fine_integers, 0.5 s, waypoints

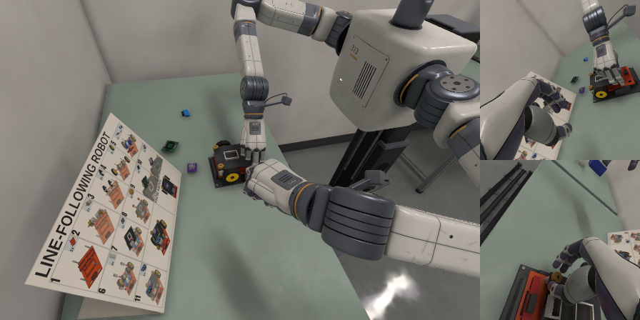R 437 49 85, 0 -1 -100, 20 98 -1, 23, tips 16 29 124, 24 67 125, 6 67 125, -10 40 66, -22 39 60. L 514 292 257, 13 -32 -94, -36 87 -34, 26, tips 15 -26 125, 24 -67 125, 7 -67 126, -10 -40 66, -21 -39 60. Base. Camera 646 549 657, -20 -65 -73, -97 25 4
43693,4909,8547,3225,31211,-133,2266,1634,2905,12416,2425,6681,12515,612,6661,12497,-982,4018,6602,-2160,3888,5952,51407,29245,25704,-5872,29712,-5262,2576,1550,-2624,12455,2392,-6714,12512,666,-6686,12550,-978,-4041,6575,-2139,-3867,5982,0,0,0

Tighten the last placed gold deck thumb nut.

43887,4858,8547,-6922,30656,-86,2520,1400,2591,12413,2445,6655,12526,610,6605,12511,-976,4047,6528,-2092,3971,5908,51458,29128,25723,-5803,29702,-5209,2623,1537,-2635,12455,2378,-6792,12502,667,-6670,12544,-983,-4044,6519,-2098,-3916,5950,1,-10,0
